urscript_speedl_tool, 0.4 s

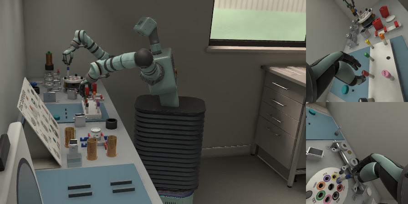R -527 520 2204, 0 100 0, -82 0 -58, 0, tips 14 34 104, 18 45 105, 4 44 104. L -333 599 1797, 0 100 0, 82 0 -57, 26, tips 13 -20 104, 20 -59 105, 6 -58 105. Base. Camera 713, 2 32 95, 100 -6 0

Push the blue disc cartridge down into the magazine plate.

speedl(in_tool([-0.001, 0.002, 0.041, 0.00, 0.00, 0.00]), a=5) # right
rq_move(255) # right
set_thumb([0.000, 0.000, 0.000]) # right
set_index([0.000, 0.000, 0.000]) # right
set_middle([0.000, 0.000, 0.000]) # right
speedl(in_tool([0.000, 0.000, 0.041, 0.00, 0.00, 0.00]), a=5) # left
rq_move(173) # left
set_thumb([0.000, 0.000, 0.000]) # left
set_index([0.000, 0.000, 0.000]) # left
set_middle([0.000, 0.000, 0.000]) # left
set_base([0.000, 0.000, 0.000])
